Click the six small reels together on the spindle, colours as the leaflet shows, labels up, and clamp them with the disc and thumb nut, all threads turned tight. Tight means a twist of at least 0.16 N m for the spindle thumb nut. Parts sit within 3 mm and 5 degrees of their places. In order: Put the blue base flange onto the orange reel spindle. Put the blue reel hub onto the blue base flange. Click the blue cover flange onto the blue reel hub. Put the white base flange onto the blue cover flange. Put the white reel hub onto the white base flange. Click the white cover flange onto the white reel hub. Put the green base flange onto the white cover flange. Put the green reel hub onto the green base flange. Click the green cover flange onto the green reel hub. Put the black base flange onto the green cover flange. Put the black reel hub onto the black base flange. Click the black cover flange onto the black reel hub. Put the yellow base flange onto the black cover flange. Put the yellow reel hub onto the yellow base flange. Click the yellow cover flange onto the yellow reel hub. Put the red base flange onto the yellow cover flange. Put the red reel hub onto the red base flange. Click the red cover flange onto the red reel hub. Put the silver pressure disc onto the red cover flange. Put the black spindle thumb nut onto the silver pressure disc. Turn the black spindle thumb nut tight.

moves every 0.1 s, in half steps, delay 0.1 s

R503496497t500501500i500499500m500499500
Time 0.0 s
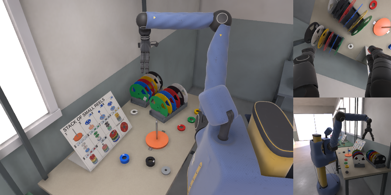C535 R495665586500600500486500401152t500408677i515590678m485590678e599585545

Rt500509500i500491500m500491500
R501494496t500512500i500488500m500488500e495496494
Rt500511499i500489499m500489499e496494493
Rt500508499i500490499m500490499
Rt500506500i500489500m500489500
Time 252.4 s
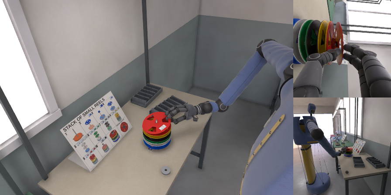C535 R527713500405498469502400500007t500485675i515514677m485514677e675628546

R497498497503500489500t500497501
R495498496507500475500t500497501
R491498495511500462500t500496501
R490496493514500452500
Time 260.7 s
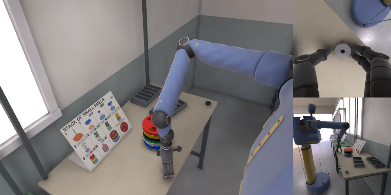C535 R517752436500600500514500401065t500456676i515543678m485543678e552611522

R501502498499500502500t500508500i500492500m500492500
R501502498499500504500t500512500i500488500m500488500
Rt500512500i500488500m500488500
Rt500502500i500499500m500498500
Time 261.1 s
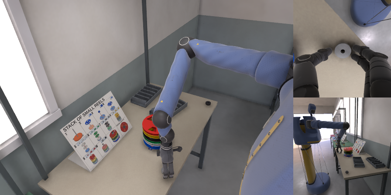C535 R517752436499600500514500401059t500458676i515540678m485540678e553611522

Rt500508498i500495499m500495499
Rt500513497i500491498m500491498
Rt500515496i500489498m500489497
Rt500513497
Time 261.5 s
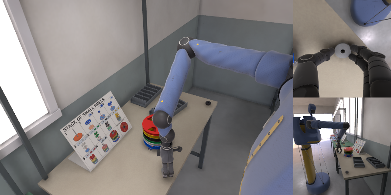C535 R517752436498600500514500401042t500467676i515532677m485531678e553611522

Ri500490498m500491498
R503498497
R503482497e505482506
R503462497
R501452498
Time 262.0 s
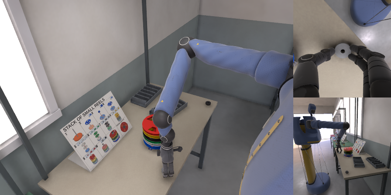C535 R517751436498600499514499401041t500468676i515532677m485530678e553610522

R501458498
R501472498
hold
hold
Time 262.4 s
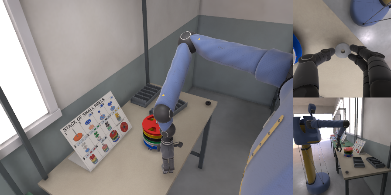C535 R517743436498600499514499401041t500468676i515532677m485530678e554604523

hold
hold
R500478500
R498454506
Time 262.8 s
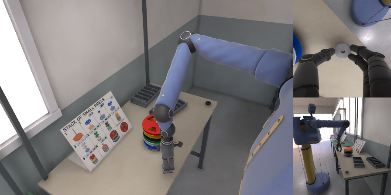C535 R517743436498600499514499401041t500468676i515532677m485530678e554604523

R494430525502504501500e529444521
R494414548502510499500e544430528
R488402569502512499500e559420534
R489404578502512499500e569428535
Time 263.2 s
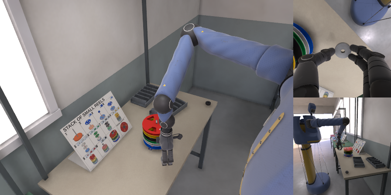C535 R516732440498600500512500401041t500468676i515532677m485530678e559592527

R483402591502514499500e580428541
R483416599502514499500e581442537
R480430609501514498500e583456535
R478446615499514498500e580470532
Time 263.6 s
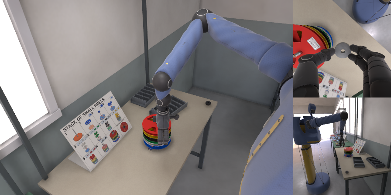C535 R513711461498600501501501400041t500468676i515532677m485530678e575578535

R480458617499514498500
R482468609499512498500
R486482588500510500500
R490496562500508500500
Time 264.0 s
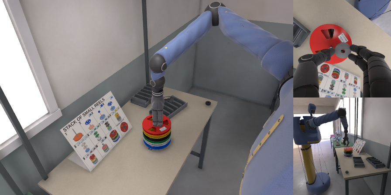C535 R508702485500600499492499400041t500468676i515532677m485530678e591573541

R495514532
R498526508e494514500
R501520498
hold
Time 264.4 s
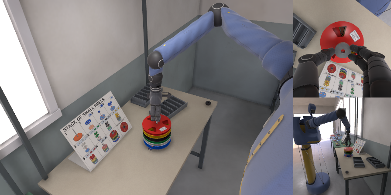C535 R507705495500600498488499401041t500468676i515532677m485530678e594575542

hold
hold
hold
hold
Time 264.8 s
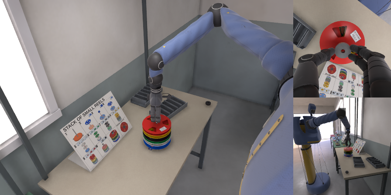C535 R507706495500600499488499401041t500468676i515532677m485530678e594575542

R499500496
R501504498
R504508499
R504508499
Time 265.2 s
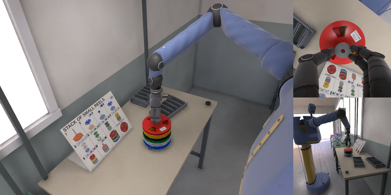C535 R507707495500600499488499401041t500468676i515532677m485530678e593576542

R503508497
R499508496
R499508496
R501508498
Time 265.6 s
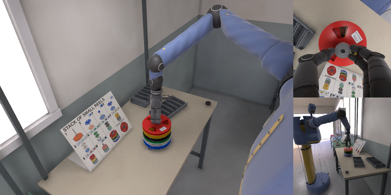C535 R507709495500600499488499401041t500468676i515532677m485530678e593577543

R501508498
R501508496
R501508496
R501508496
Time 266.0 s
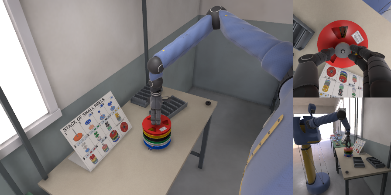C535 R507711495500600499488499401041t500468676i515532677m485530678e593579543

R501508498
R501508498
R501508496
R501508496
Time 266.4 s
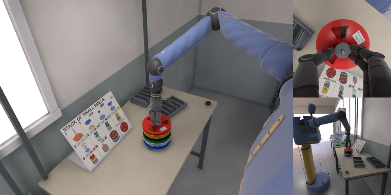C535 R507714495500600499488499401041t500468676i515532677m485530678e592580543

R501508496
R501496496
hold
hold
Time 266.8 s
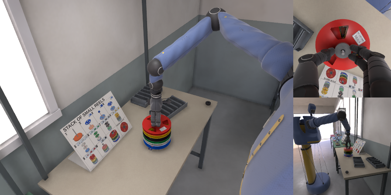C535 R507714495500600499488499401041t500468676i515532677m485530678e592581543

hold
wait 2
Rt500509498i500492499m500493499
R502496499t500503499i500497499m500498499
Rt500499500i500501500m500501500
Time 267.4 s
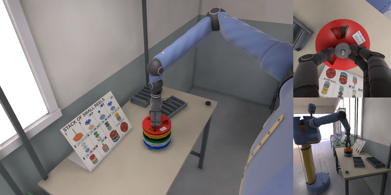C535 R507714495500600499488499401041t500468676i515532678m485530678e592581543

Rt500498500i500502500m500502500
R501496496t500497500i500503500m500503500
R501494496t500496500i500504500m500504500
R501478496t500495500i500505500m500506500
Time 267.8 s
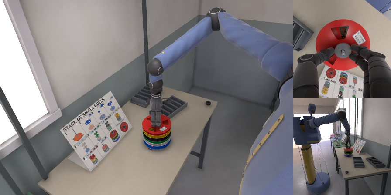C535 R507714495500600499488499401046t500465676i515534678m485533678e592581543

R501458498t500497500i500502500m500503500
R504444499500498500500
R511442505500496500500
R527460521500488500500e538476507
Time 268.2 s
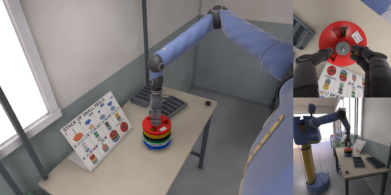C535 R508707495500600499489499401054t500461676i515538678m485538678e595577543

R547482539500478500500
R568502558502468501500
R583512573502462501500
R592520578500460500500e612516525
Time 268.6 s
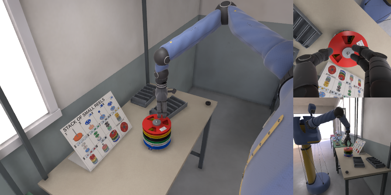C535 R517703503499600499503499400054t500461676i515538678m485538678e607574546

R594526578500458500500e613520521
R594528578502458501500e612520515
R592530578502458501500e614522511
R592530578502458501500e615528507
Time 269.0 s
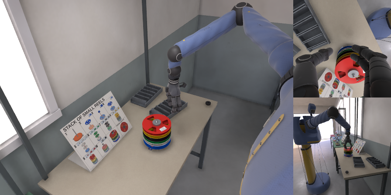C535 R536709520499600499534499406054t500461676i515538678m485538678e631578551

R594530578502458501500e620548505
R595532579502458501500e615554499
R594532578502458501500e602542493
R591530579504458501500e593530488
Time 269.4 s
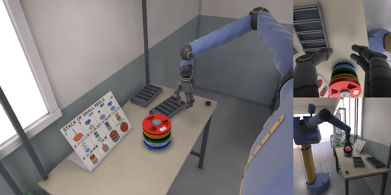C535 R554715535498600498558500418054t500461676i515538678m485538678e656586551

R592532578504458499500
R594532578502458499500
R594530578502458499500
R594530578502458499500
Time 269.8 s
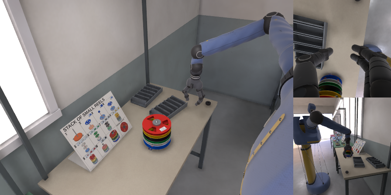C535 R576723555499600499582500443054t500461676i515538678m485538678e675592548

R594530578502458499500
R592530578504458499500e556518479
R588528576504460501500
R578524567502464501500
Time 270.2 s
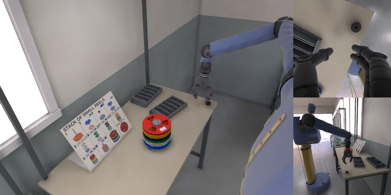C535 R593729570500600498595500467054t500461676i515538678m485538678e690597544

R567520556502470499500
R549514540504478499500e519520491
R532508524502486499500
R516502509502492499500
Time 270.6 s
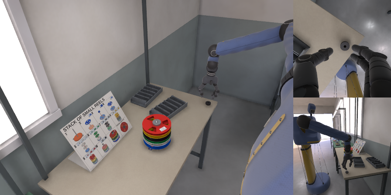C535 R610736584500600499600500493054t500461676i515538678m485538678e698601541

R503496503
hold
hold
hold
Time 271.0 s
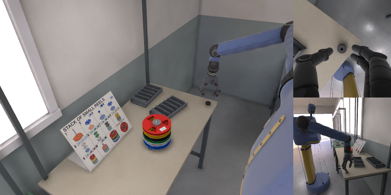C535 R612736586500600500600500497054t500461676i515538678m485538678e699602540

R500510494
R500526487
R501538484
R500540485
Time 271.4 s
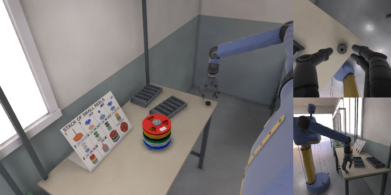C535 R612739585500600500600500497054t500461676i515538678m485538678e697602541

R499536489
R500530492
R500524494
R502520494
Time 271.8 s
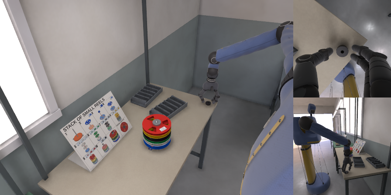C535 R612748583501600500600499497054t500461676i515538678m485538678e694603542

R501510498
hold
hold
R499496496
hold
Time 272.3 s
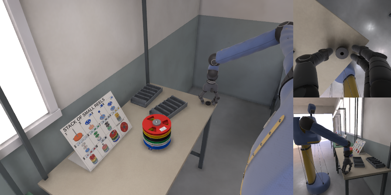C535 R612751583500600500600500497054t500461676i515538678m485538678e693603543

hold
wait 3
R499498496t500507500i500492500m500492500
R499500496t500511500i500488500m500488500
Rt500511500i500488500m500488500
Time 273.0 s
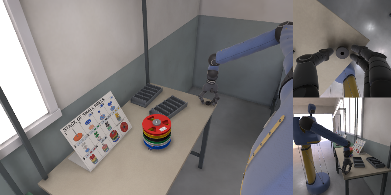C535 R612751583500600500600500497046t500465676i515534678m485534678e693603543

Rt500500501i500499500m500499500
R501496498t500503499i500497499m500497499
Rt500508497i500494498m500493498
Rt500515496i500489497m500488497
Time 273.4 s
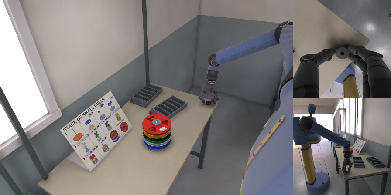C535 R612752583500600500600500497033t500471676i515526677m485527678e693603543

Rt500512497
Rm500489497
R501492498t500507498i500496499m500492498
R501478498e507508496
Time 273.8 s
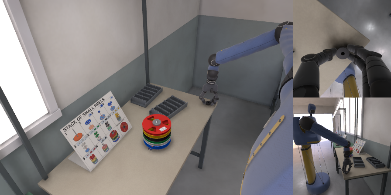C535 R612752583500600500600500497028t500474676i515523677m485526678e693603543

R501462496t500507498
R504456495
R501458498t500508498i500495499m500491498
R501474498t500510497i500494499m500489497
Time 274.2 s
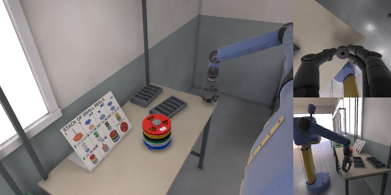C535 R612745583500600500600500497029t500474676i515524677m485526678e697604541

Rt500507498i500496499m500492498
hold
hold
hold
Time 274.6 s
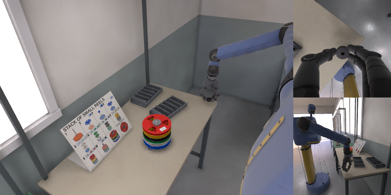C535 R612743583500600500600500497029t500473676i515523677m485526678e698604541

hold
hold
R497480495
R492462491500496500500
R476454476500488500500
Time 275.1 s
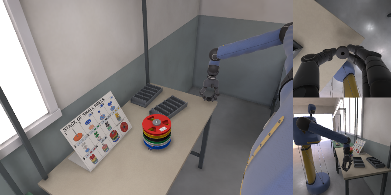C535 R611741583500600500600500497029t500473676i515523677m485526678e698604541

R458456460500480500500t500508498m500491498
R436454443500470500500
R423454431498462499500t500507498m500492498
R414456424498458499500t500508498
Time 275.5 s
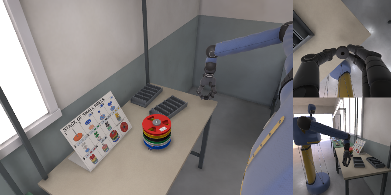C535 R601732574500600500599500515029t500473676i515523677m485526678e697603541

R411460421500456500500t500509497i500495498m500490497
R408462418500456500500t500508498i500496499m500491498
R410464417498456499500t500507498m500492498
R410466419498456499500
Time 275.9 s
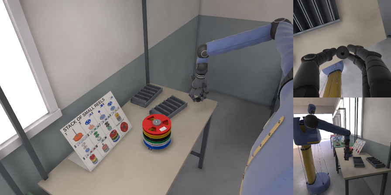C535 R582724558500600501589500545029t500473676i515523677m485526678e684599546

R408466418500456500500
R410466419500456500500
R410464419498456499500
R410466417498456501500m500492497e405476511
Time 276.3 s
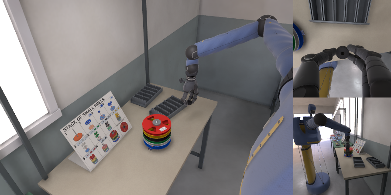C535 R562717541500600501570499571029t500473676i515523677m485526678e665595550

R408466418499456502500t500508497m500491497
R410466419500456500500t500507498m500492498
R410466419498456499500m500492498
R410468419498456499500e391474495
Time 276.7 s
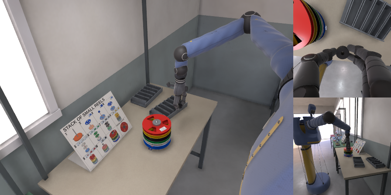C535 R545711526500600501547499588029t500473676i515523677m485526678e643590552

R410468419499456502500t500508498
R408466416499456502500t500507498
R412470417500456500500e391476480
R416472425500460500500e390448469
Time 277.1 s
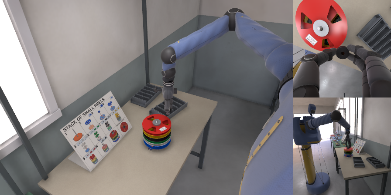C535 R523704508500600500512500599029t500473676i515523677m485526678e619584550

R426476434498464501500t500508497m500491497e409450469
R445484448499472502500t500510497i500495499m500490497
R463496464499482502500t500511496i500494498m500489496
R483512480500490500500t500509497i500495498m500490497
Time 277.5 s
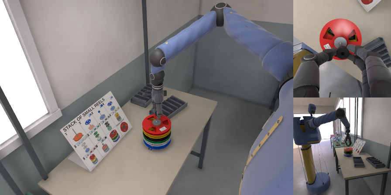C535 R509701495500600500488500599028t500473676i515523677m485526678e598575544

R494522492t500507498i500497499m500492498
R499518496
hold
R501498496499500502500
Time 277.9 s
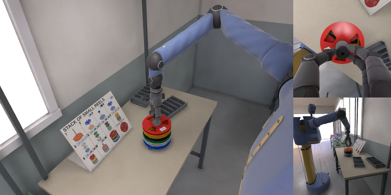C535 R507705494501600500485500599029t500473676i515523677m485526678e594577543

R501496496
hold
hold
hold
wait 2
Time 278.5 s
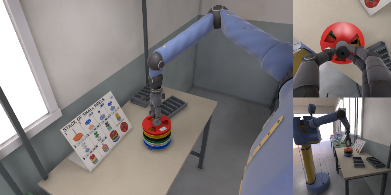C535 R507705494500600500485500599029t500473676i515523677m485526678e594578543

R503498497
hold
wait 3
R499504496
R499508496
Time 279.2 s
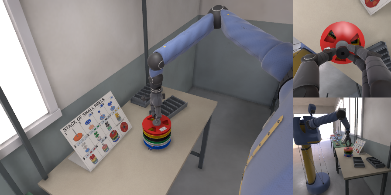C535 R507705494500600500485500599029t500473676i515523677m485526678e594578543

R499508496
R499506498
R501506498
R501506498
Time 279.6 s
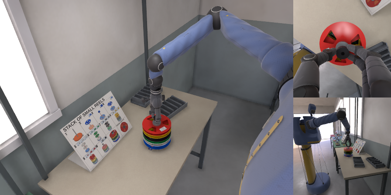C535 R507707494500600500485500599029t500473676i515523677m485526678e593579543

R501508496
R501508496t500508498i500495499m500490497
R501508498t500507498i500496499m500491497
R502506499t500508498
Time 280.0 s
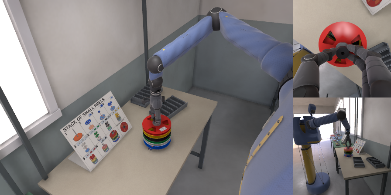C535 R507709494500600500485500599029t500473676i515523677m485526678e593580543

R501496496t500510497i500495499m500490497
R503496497t500511496
Rt500512496i500493498m500489497
hold
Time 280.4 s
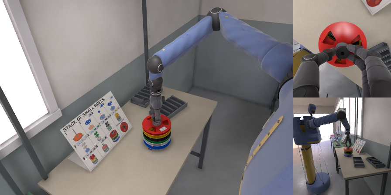C535 R507709494500600500485500599028t500473676i515523677m485525678e593581543

hold
hold
R504498499500542500500t500513496m500488497
R506498500501582498500
R506498500499600498500e508524507
